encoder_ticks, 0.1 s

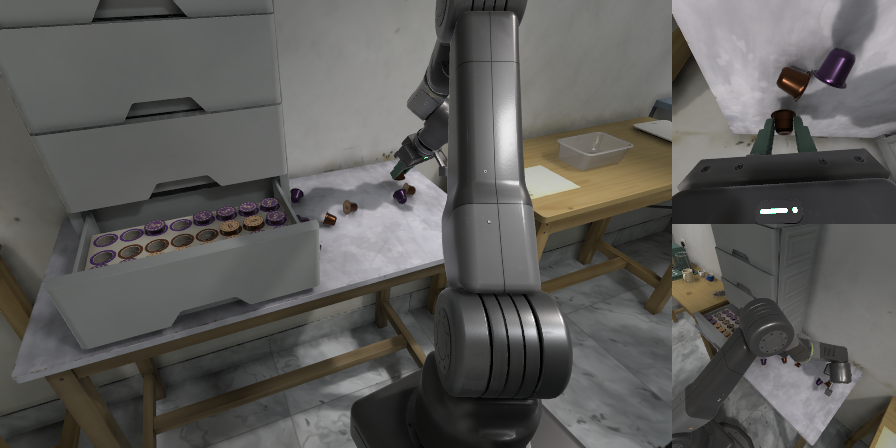R joints 29 51 69 38 36 -66, 664 -302 45, 59 9 -81, -17 99 -1, 28. Torso joints 324. Base. Camera -117 287 536, 74 -37 -57, -45 -89 -1
2378,2627,2835,2482,2456,1302,28,324,0,0,2048

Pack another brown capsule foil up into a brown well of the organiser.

2336,2584,2859,2289,2513,1469,25,324,0,0,2048
